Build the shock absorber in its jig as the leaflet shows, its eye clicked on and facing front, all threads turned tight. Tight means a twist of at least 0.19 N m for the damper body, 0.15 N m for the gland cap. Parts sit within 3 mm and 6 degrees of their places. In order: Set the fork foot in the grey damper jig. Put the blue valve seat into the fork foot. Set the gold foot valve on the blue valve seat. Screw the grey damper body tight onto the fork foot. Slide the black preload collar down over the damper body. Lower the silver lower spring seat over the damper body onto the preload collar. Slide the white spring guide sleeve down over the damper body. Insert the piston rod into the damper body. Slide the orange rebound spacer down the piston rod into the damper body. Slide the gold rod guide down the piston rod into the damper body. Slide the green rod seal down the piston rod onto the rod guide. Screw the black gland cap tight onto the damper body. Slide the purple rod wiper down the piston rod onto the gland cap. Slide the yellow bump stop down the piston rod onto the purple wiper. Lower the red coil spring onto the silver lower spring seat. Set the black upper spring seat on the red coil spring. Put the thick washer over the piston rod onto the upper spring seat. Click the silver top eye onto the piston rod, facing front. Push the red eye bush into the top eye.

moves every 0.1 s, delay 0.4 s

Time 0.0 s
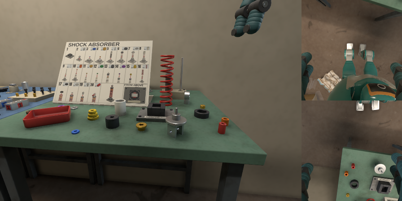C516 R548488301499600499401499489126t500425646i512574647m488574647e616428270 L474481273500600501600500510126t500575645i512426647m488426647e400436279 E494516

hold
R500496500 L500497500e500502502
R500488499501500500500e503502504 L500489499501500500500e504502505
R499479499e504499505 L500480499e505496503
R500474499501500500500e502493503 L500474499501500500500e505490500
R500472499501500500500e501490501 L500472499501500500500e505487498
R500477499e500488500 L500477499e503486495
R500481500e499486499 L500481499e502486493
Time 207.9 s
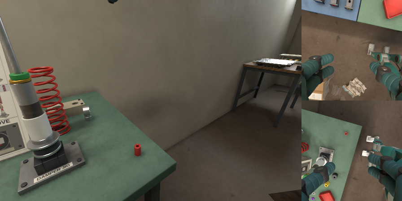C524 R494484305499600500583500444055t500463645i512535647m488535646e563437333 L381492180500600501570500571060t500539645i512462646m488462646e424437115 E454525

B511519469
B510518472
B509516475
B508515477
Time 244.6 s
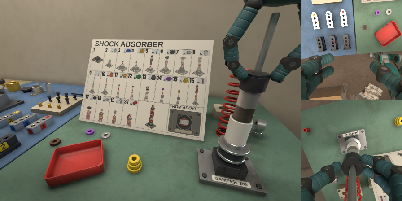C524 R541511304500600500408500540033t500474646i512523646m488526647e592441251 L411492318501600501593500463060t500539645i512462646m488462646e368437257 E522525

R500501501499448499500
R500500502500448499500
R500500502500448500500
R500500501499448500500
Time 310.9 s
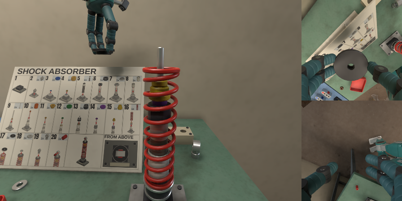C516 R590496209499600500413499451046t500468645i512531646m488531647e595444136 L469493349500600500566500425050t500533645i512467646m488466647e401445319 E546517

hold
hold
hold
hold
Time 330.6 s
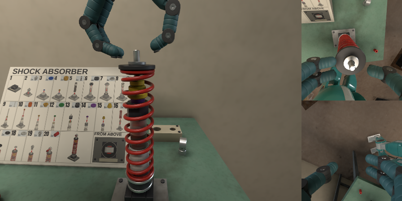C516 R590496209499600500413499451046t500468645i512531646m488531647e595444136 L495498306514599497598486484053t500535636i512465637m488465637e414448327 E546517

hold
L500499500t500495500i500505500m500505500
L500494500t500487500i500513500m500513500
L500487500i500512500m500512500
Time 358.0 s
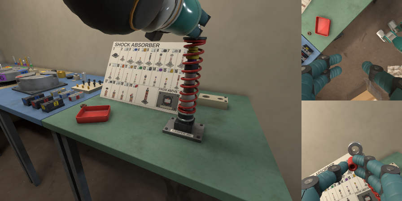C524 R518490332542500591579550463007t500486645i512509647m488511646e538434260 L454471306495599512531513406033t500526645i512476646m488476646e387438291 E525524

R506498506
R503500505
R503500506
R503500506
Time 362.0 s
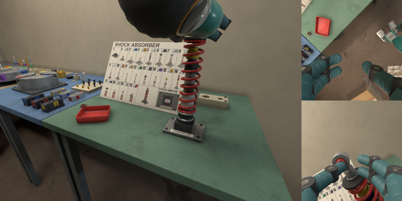C524 R528491336545500589577550461019t500481645i512518647m488517647e544435260 L454471306495599512531513406033t500526645i512476646m488476646e387438291 E525524

hold
R499500497
R496500495
R489499495e490498499
R484499497
R486499499
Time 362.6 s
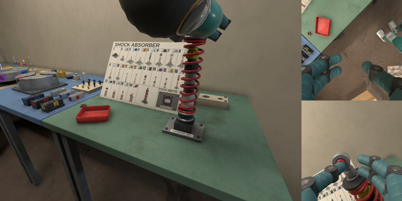C524 R528490337545500589577550461019t500481645i512518647m488517647e544435260 L454471306495599512531513406033t500526645i512476646m488476646e387438291 E525524

R491501501
R496500501
hold
hold
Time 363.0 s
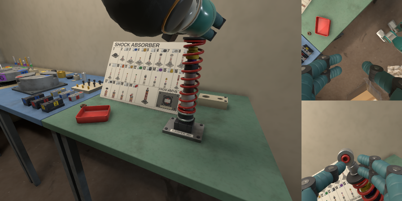C524 R524490335545500589577550461019t500481645i512518647m488517647e541434260 L454471306495599512531513406033t500526645i512476646m488476646e387438291 E525524

R497500495t500491500i500509500m500509500
R494501488t500483500i500517500m500517500
R489500478t500481500i500519500m500519500e489495497
R485500471e477487492
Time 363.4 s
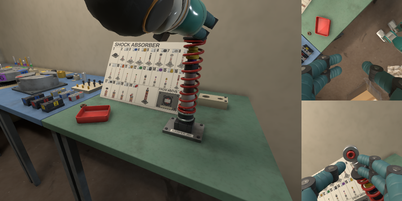C524 R521490335545500589577550461019t500481645i512518647m488517647e539435260 L454471306495599512531513406033t500526645i512476646m488476646e387438291 E525524

R483500467e468482487
R484500468500500500500e471487488
R488499475e480491491
R493501485m500501500e487495494
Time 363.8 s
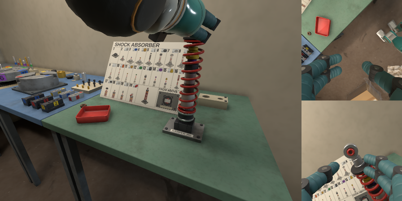C524 R519490330545500589577550461047t500467645i512531647m488531647e537434259 L454471306495599512531513406033t500526645i512476646m488476646e387438291 E525524

R497500494
hold
R500501500
hold
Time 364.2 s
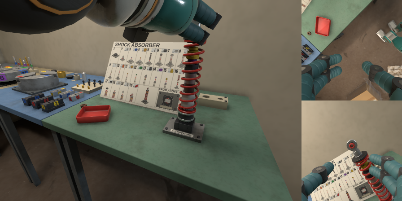C524 R512490317545500589578550461059t500461645i512537647m488537647e526428255 L454471306495599512531513406033t500526645i512476646m488476646e387438291 E525524

hold
hold
hold
hold
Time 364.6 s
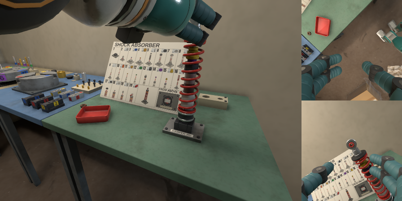C524 R511490315545500589578550461060t500461645i512538647m488538647e524428254 L454471306495599512531513406033t500526645i512476646m488476646e387438291 E525524

hold
hold
hold
hold
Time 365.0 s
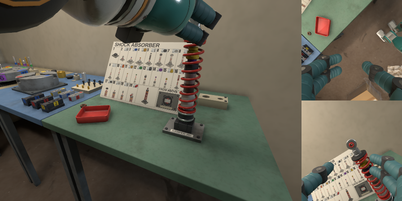C524 R511490315545500589578550461060t500461645i512538647m488538647e524428254 L454471306495599512531513406033t500526645i512476646m488476646e387438291 E525524

hold
hold
hold
hold
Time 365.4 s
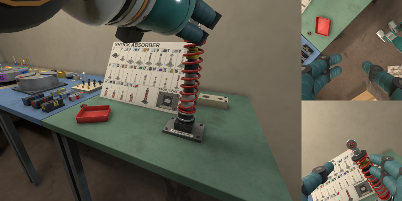C524 R511490315545500589578550461060t500461645i512538647m488538647e524428254 L454471306495599512531513406033t500526645i512476646m488476646e387438291 E525524

done
